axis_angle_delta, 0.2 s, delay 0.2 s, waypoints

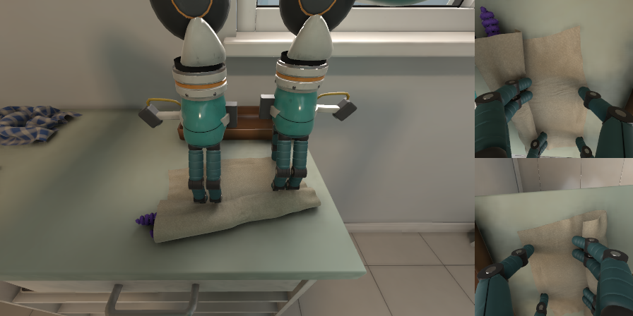R 421 -78 818, -4 0 -100, -100 2 4, 59, tips 0 -40 146, 12 36 147, -12 37 147. L 402 42 818, -3 0 -100, 100 -1 -3, 72, tips 0 48 145, 12 -42 147, -12 -42 146. Base. Head 0 42. Camera 192 0 1049, 74 0 -67, 0 -100 0

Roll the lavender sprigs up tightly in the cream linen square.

right position: 0.0 -0.1 -0.2; rotation: -0.22 0.97 0.03 0.5; gripper: 6.2; thumb: 0.0 -0.1 0.0; index: 0.0 0.3 0.0; middle: 0.0 0.1 0.0
left position: -0.3 0.0 -0.2; rotation: 0.40 0.90 0.16 0.3; gripper: 8.2; thumb: 0.0 0.4 0.0; index: 0.0 -0.3 0.0; middle: 0.0 -1.0 0.0
base: 0.0 0.0 0.0
